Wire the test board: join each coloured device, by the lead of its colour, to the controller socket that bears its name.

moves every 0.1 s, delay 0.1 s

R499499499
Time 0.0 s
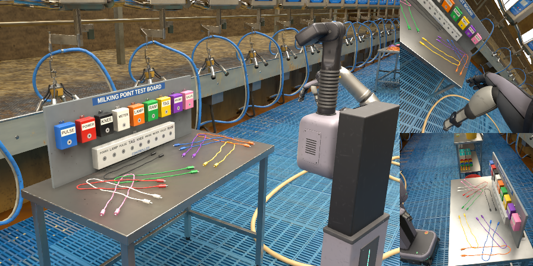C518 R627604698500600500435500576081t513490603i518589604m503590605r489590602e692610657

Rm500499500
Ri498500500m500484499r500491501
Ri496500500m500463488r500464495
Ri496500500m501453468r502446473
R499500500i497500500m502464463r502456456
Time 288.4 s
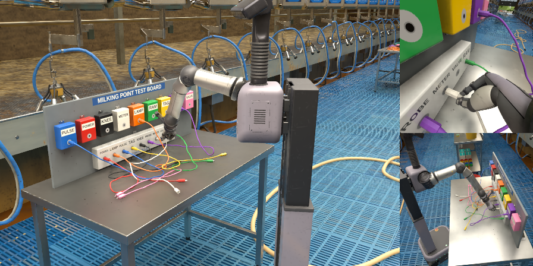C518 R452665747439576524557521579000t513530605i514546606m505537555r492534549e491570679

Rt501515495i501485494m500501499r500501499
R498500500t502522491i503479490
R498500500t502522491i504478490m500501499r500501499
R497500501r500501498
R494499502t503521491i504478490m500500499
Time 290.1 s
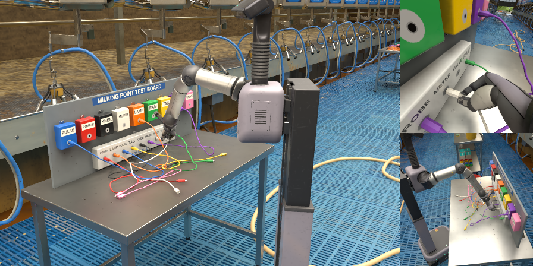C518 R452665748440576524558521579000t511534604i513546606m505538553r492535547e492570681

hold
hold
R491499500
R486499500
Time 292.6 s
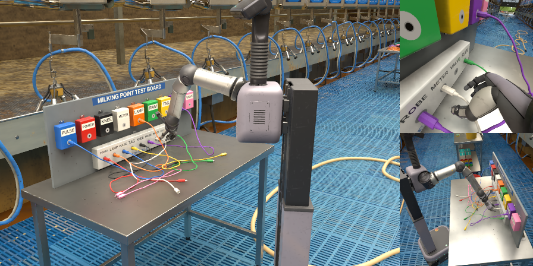C518 R456663744439576523555519581030t512511604i512569605m505537561r491534555e492565677

R528453468500492500500i500499500
R517446463500490500500
R501451453502485499500
R489461443503481498500
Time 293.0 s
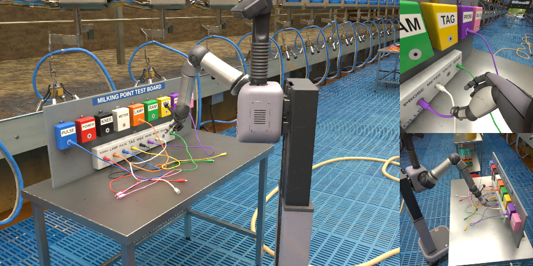C518 R463646731437576516545519587029t513510604i513568605m505536562r491534555e502544675

R480473437503477498500
R476479436503475499500
R475483435503475499500
R475484434503475500500
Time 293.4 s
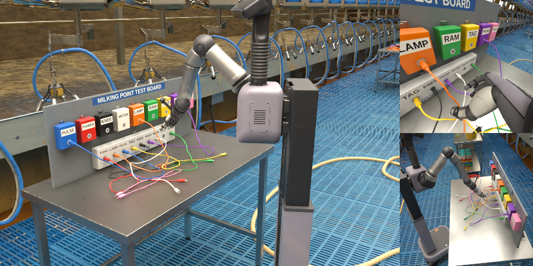C518 R455637708436577500517515597029t513510604i513568605m505536562r491534555e507535664

R475487433503474500500
R474491433503474500500
R474499433503474500500
R474506433503474501500
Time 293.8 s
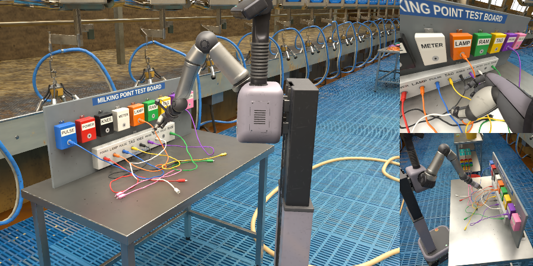C518 R445634683439578483486510598029t513510604i513568605m505536562r491534555e508533656

R474514434503474501500
R475520435503475501500
R475524436502476502500e478524487
R475527436502476502500
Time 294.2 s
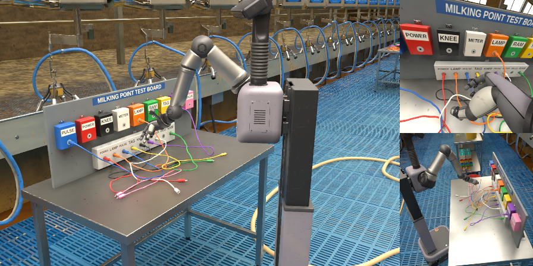C518 R436641659446578468456506590029t513510604i513568605m505536562r491534555e502539652

R475527437502476502500
R476529438502476502500
R477533440502477502500
R479539445502478502500
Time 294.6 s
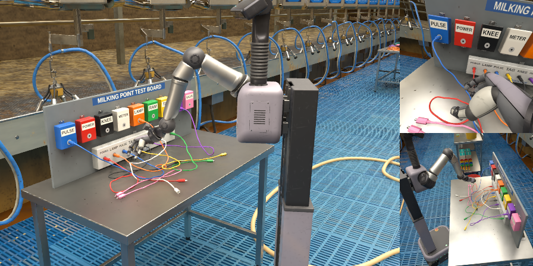C518 R427652637456578455432503573029t513510604i513568605m505536562r491534555e493551647

R485547461501483502500
R490551478501489502500
R495545490500493501500
R496533494500494501500
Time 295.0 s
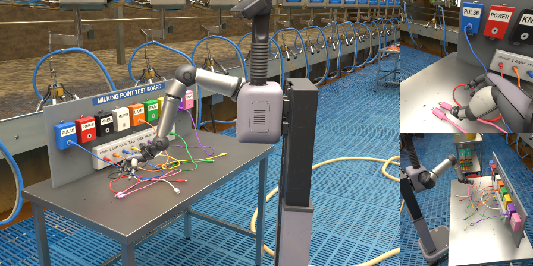C518 R423669625463578449420501560029t513510604i513568605m505536562r491534555e486569646

R498518497
hold
hold
hold
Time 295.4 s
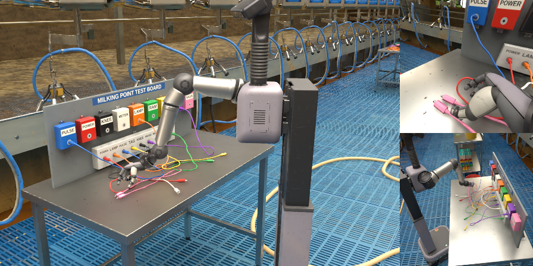C518 R422674625464578448418500557029t513510604i513568605m505536562r491534555e485574647

R499501498t500504500i500496500
R498502496t500512500i500488500
R497503494t500512500i500488500
R496503494t500511500i500492500
R496504494t500504499i501495499
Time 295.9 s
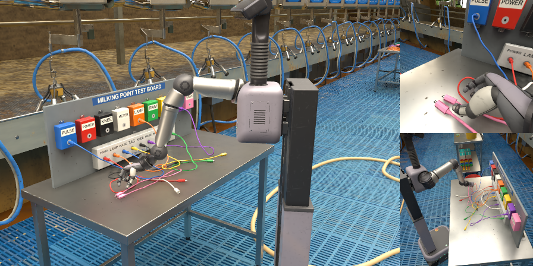C518 R421675623464578448418500557012t513522605i513556605m505536562r491534555e485575646

R497504494t500501500i500497500
R497504494501499500500t500502499i500496499e499507500
R497504494t501509497i501490497m500500498r500500498e499507502
R497504494t500501500i500499500m500501500r500500501e499507503
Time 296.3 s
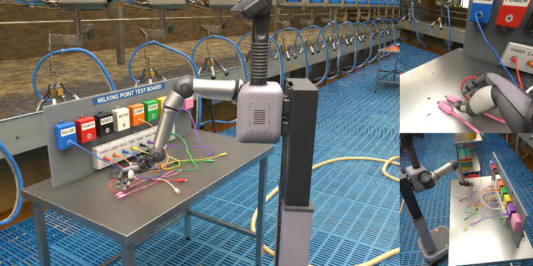C518 R419676621464578448418500557005t513526603i513551604m506536562r491534555e485578645

R497504494t500506499i501495499m500500499r500500499e499508499
R497506495t499497502i499505502m500500501r500500501
R498509496t500503499i500497499m499500500
R499509497t500496501i499505501m500500501
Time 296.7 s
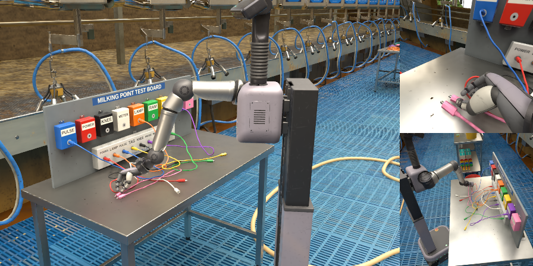C518 R418679620465578448418500557003t513528604i513550605m505536562r491534555e485581645

R499507498
R500506499
R500504499
hold
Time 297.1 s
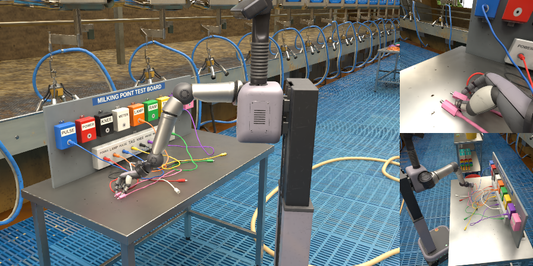C518 R418681619464578448418500557007t513525604i513553605m506537563r491534555e485583645

R501502499t499499501
hold
Rt498499501
hold
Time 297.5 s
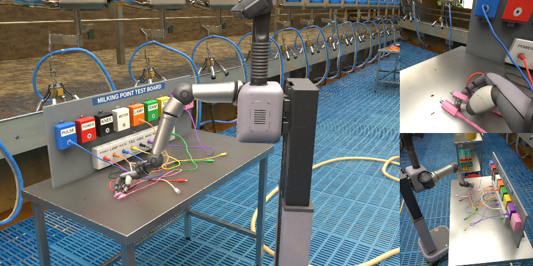C518 R418681619464578448418500557007t514525605i513553605m506537563r491534555e485583645

hold
Rt497498500
Rt498506499i500496500
hold
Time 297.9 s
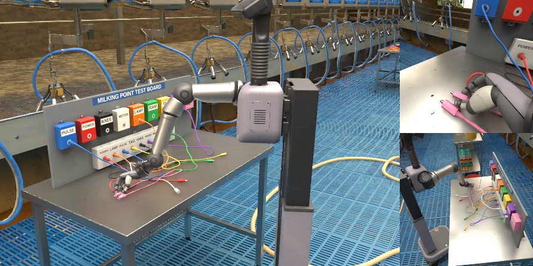C518 R418681619464578448418500557005t514527605i513552605m506537563r491534555e485583645

hold
Rt499506498i501495498
Rt500515494i502485494m500500498r500500498
Rt501524490i504477490m500500497
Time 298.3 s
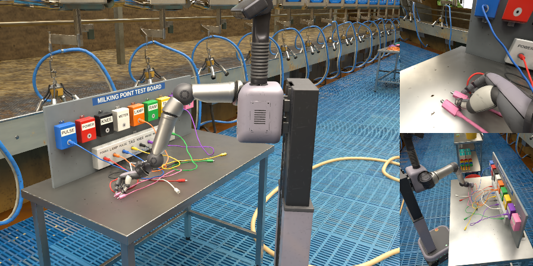C518 R418681619464578448418500557003t514528604i513551605m506537562r491534555e485583645

Rt501525489i504477489r500500497
Rm500500497
Rm500500497r500500498
Rt501523490r500500498
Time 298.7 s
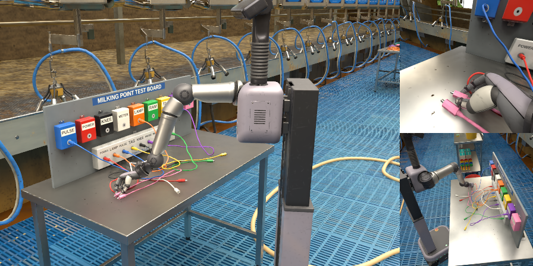C518 R418681619464578448418500557002t514529604i515551605m506537558r491534552e485584645

R501500500m500500497r500500498
R501497500
R501492499t502523490m500500497r500501498
R500485499t502519492i502481492r500501498
R500479499t502512496i500488496m500500498r500501498
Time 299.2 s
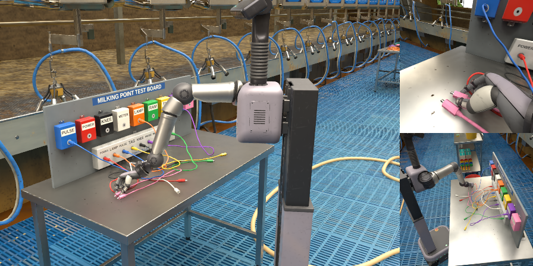C518 R418680619464578448418500557002t513529604i515551605m506537555r491535549e485581645

R501477499t502510497i500490497m500501498r500501498
R501478500
R500486500i502489496r500501499
hold
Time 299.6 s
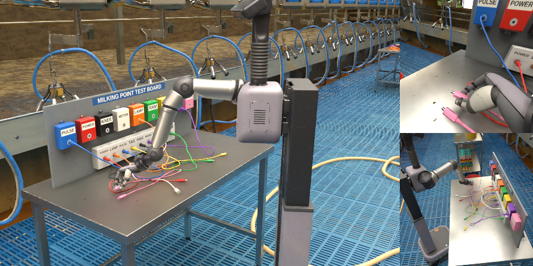C518 R418672619464578448418500557003t514529604i513551605m506538552r491536547e485574645

hold
hold
R506489500500501500500
R514480501500502500500
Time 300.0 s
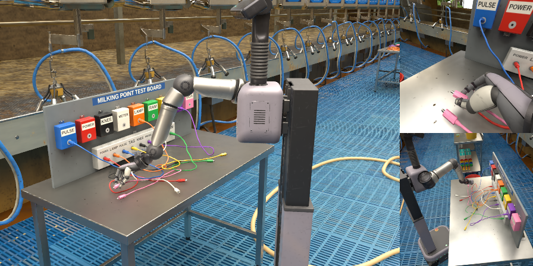C518 R418672619464578448418500557003t514528604i513551605m506538552r491536547e486573645

R531475503500505499500e508466502
R549477504499508498500e510463507
R563480507499510497500t501512496i502489496
R570483511499513497500t501515495i502486495
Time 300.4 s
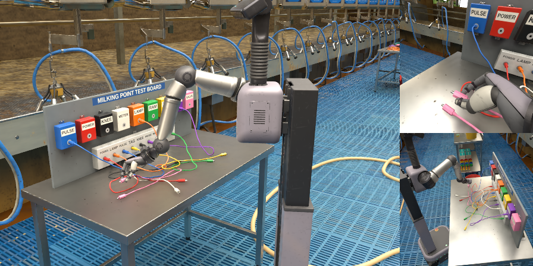C518 R430664620462578450422502563003t514528604i513551605m506538552r491536547e489561646

R568485521498517497500t502517494i503484494
R562486532498522497500t502520492i503482492
R549487545498527497500t502522491i503479491
R537488554498531498500t502524489i503477489
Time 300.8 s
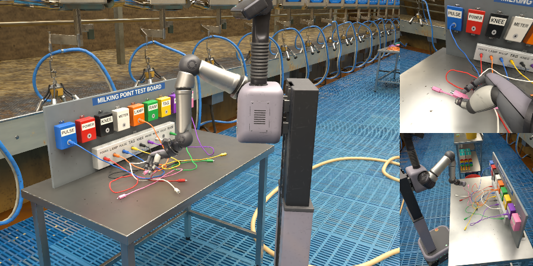C518 R453658629454578458438506578003t514529604i514551605m506538552r491536547e493552649

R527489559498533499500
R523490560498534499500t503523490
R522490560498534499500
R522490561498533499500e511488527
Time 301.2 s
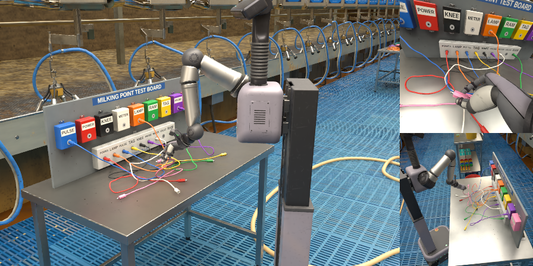C518 R463654653441578480479509597002t514529604i514551605m506538552r491536547e495548658

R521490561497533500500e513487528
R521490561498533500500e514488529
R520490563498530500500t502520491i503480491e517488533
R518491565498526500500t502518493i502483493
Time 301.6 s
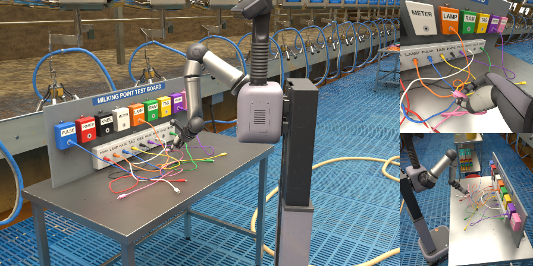C518 R471650677438578502519513597002t515529604i514551605m506538552r491536547e500543669

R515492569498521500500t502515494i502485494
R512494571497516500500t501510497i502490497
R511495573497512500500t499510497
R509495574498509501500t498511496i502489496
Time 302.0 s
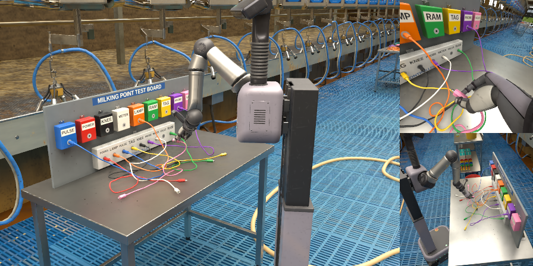C518 R475648703439578512540517590003t517529604i513551605m506538552r491536547e510540683

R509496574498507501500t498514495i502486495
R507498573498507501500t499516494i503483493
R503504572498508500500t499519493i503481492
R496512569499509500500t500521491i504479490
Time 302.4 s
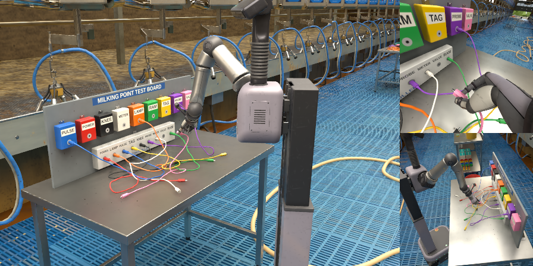C518 R478648726439578515547520586003t516529604i514551605m506538552r491536547e518541693

R486526562500510500500t500523490i504477489
R476537553500511500500
R467539544500510500500
R462534537500508500500i503477489
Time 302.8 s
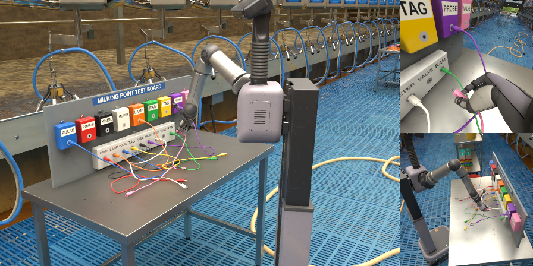C518 R471659751442579522558521579002t516529604i515550605m506538552r491536547e508556697

R464522527
R471512519
R483504510
R493501504
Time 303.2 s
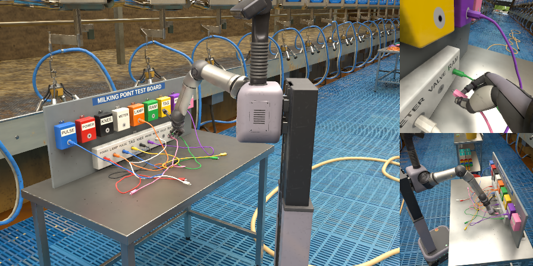C518 R461666759443579524561521576002t516529604i514550605m506538552r491536547e502569697

Rt500520492i503480491
Rt498513495i501487495
Rt498510497i502490497
R500499499
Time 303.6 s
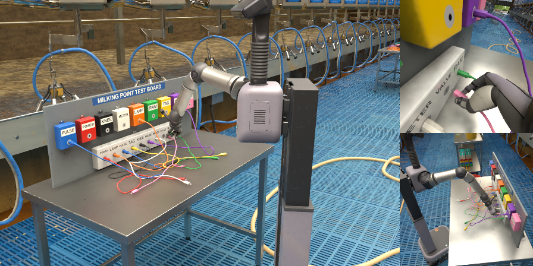C518 R460666760443579525561521576003t516529604i513551605m506538552r491536547e502569697

R498501500501496501500
R496502501501493501500i501489496
R495502502501493501500
R496500502
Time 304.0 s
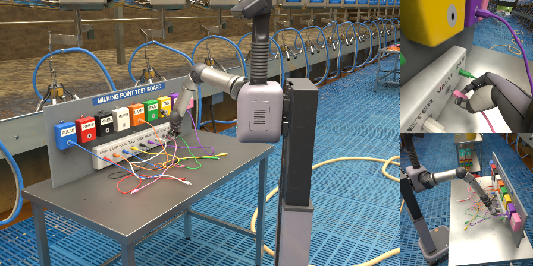C518 R458667761441578522556520580003t515528605i513551605m506538552r491536547e502570697

R496499502
R496497502
R497496502
R496495502t500514495i502487495
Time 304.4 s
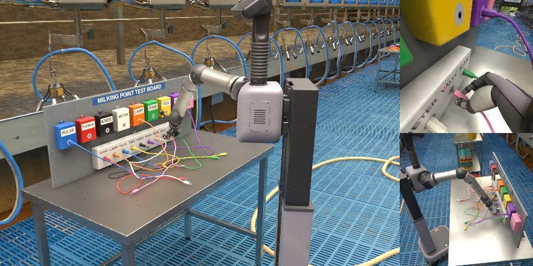C518 R457666761441578521556520581003t513528605i513551605m506538552r491536547e502571697

Rt502516494i503485494
Rt502519493i503483493
Rt503521492i504481492
Rt503523490i504479490
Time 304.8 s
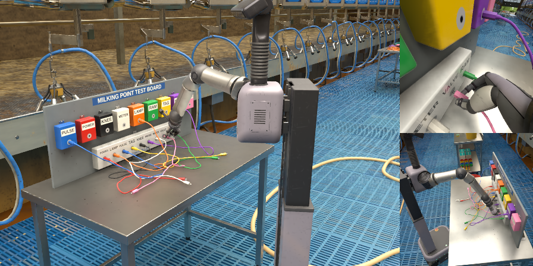C518 R457666762441578521556520581003t513529604i513550605m506538552r491536547e502571697

Rt504524489i505478489
hold
hold
R497499501
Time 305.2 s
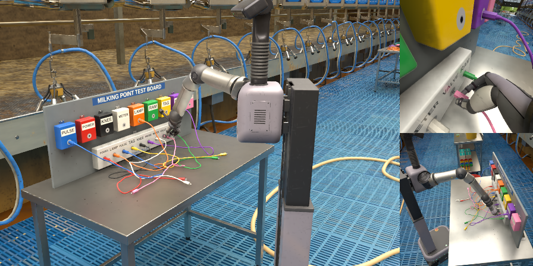C518 R457666762441578521556520581002t513529604i513550605m506538552r491536547e502571697

R496499501
hold
hold
hold
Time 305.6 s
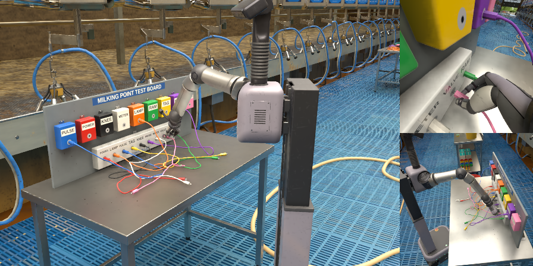C518 R457666762441578521556520581002t513529604i513550604m506538552r491536547e502571697

R496498501t504525488i505476488
R495497502t504527487i505475487
R493497503t505527487
R490497503
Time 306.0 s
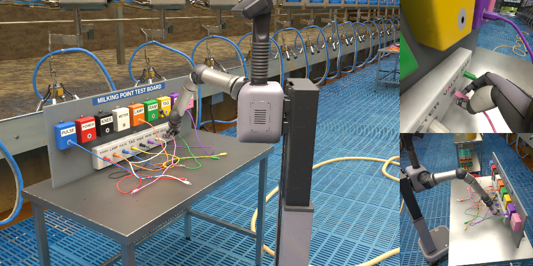C518 R457666762441578521556520581002t512529604i513550604m506538552r491536547e502571698

R490498502
R490498502
hold
hold
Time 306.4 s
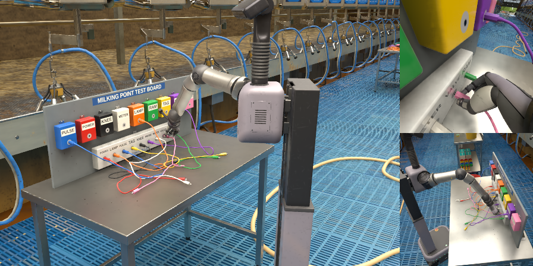C518 R456665763441578521556520580002t511530604i513551605m506538552r491536547e503572698

R495499500
R498500499t509526488
R498500499
hold
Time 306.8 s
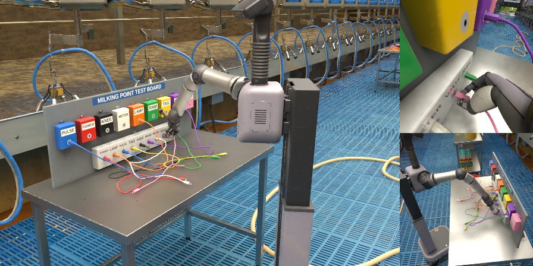C518 R456666763441578521556520581002t512530604i513551605m506538552r491536547e502572698

hold
hold
R498499499t504514495i502486495
R499499498t499500500i500499500
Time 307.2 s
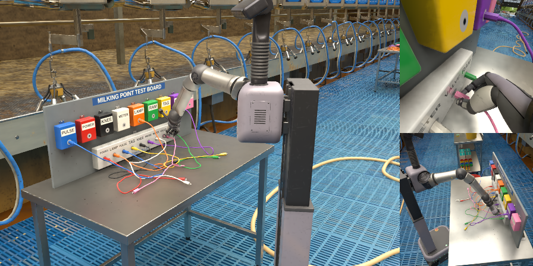C518 R456665762441578521556520581002t512529604i513551605m506538552r491536547e502571698

Rt500499500i500501500
R501499497t500498500i500503500
R505499495e496497494
R510500493500501500500
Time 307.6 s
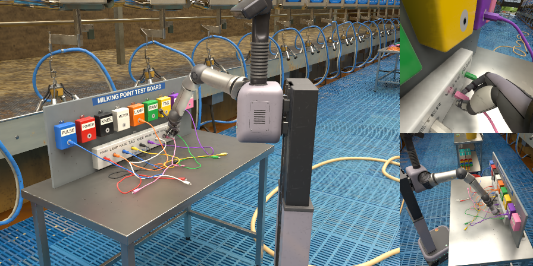C518 R456666762441578521555521581007t512527604i513554605m506538552r491536547e502571697

R512500492500502500500t500499500
R512500492i500498500
R508500495500502500500
Rt500500499
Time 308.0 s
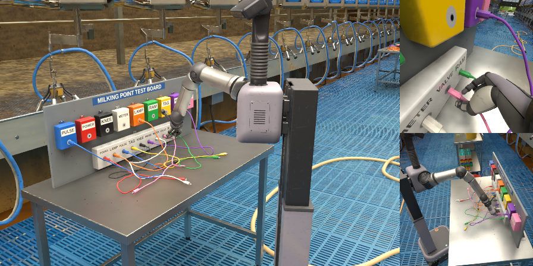C518 R460666760441578522557521580007t512526604i513553605m506538552r491536547e501569695

Rt500498500i500501500m500500502r500499503
Rm500499506r500498505
Ri500502500m500499504r500498506
Rt501503500i500497500m499499508r500499506
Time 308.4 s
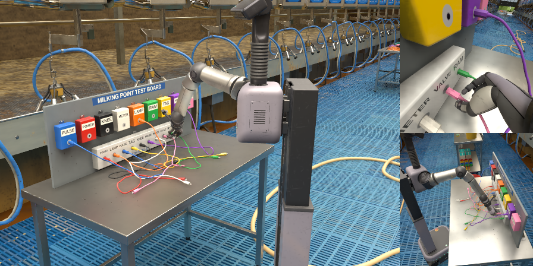C518 R460666760441578523558521579009t512524604i513554605m506537557r491534551e501569695

R501498498t501505500
R501498497
Rt500504500i500496500
Rt500504500
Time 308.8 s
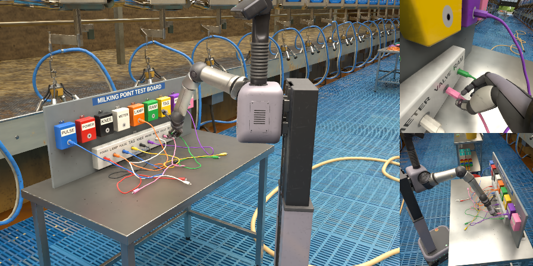C518 R460666759441578523558521579002t513528604i513550605m505536562r491534555e501568695

Rt500504500i500496500
R500499499t500499500i500496500
Rt500502500i500499500
Rt501505498i501497498m500500498r500500499
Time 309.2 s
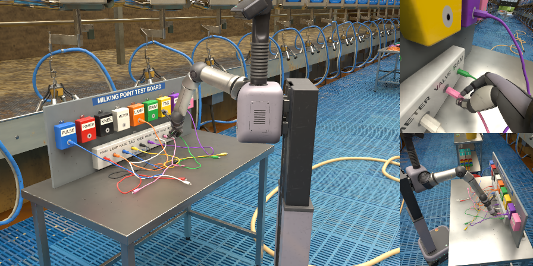C518 R460666759441578523558521579001t512529605i513548606m505536562r491534555e501568695

Rr500500497
Rt501506498i501496499m501500497
R500499500t500505499
Rm500500498r500500498
Rm500500498
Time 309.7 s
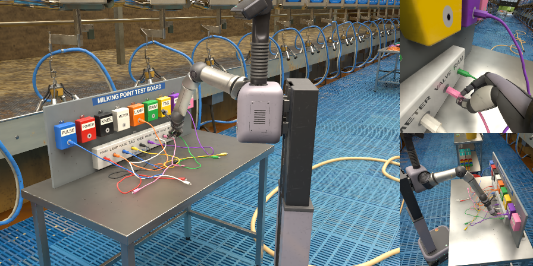C518 R460666759441578523558521579000t512531604i514548605m506536559r491534552e501568695

hold
Rt501506498i501495498
Rt501508497i501492497m500501499r500501499
Rt502514495i502487495m500501498
R499499501t502520492i503481492m500500498r500501498
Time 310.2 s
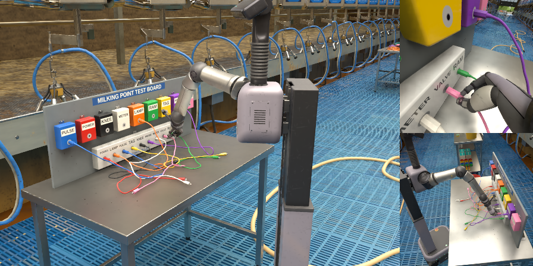C518 R460666759441578523558521579000t512531604i514547605m505537557r491535551e501569695

R499499502m500500498
R497498502m500500498r500501498
R494497502i503481491m500500498r500501498
R491497502m500500498
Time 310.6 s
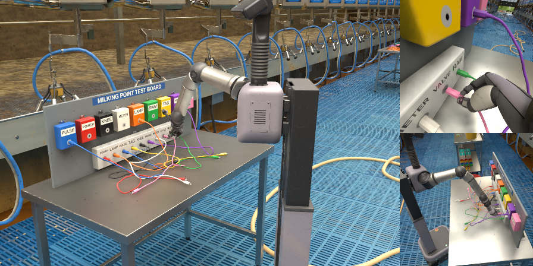C518 R461666760442578523558521579000t512533604i514547605m506537554r491536548e501569695

R489497502
R487497502
R486498502
R486498502
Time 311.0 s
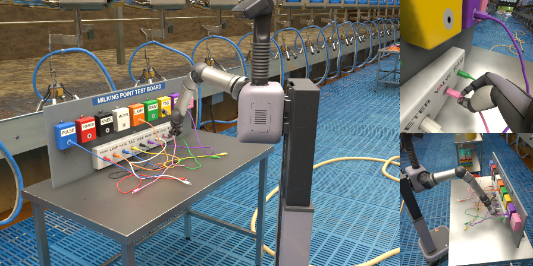C518 R460665760442578523559520579000t511533604i513548605m506537553r491536547e501569696

R486499502
R490500501
R496500500
R501501499
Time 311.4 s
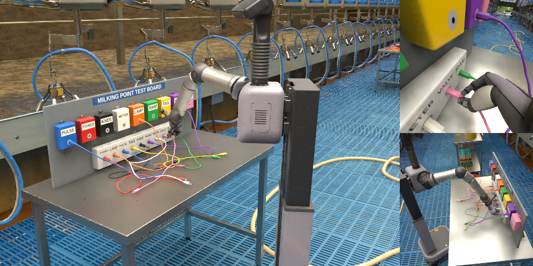C518 R459665760442578523559520578000t511533604i513548605m506537553r491536547e501570696

R501501499
hold
R500500499
hold
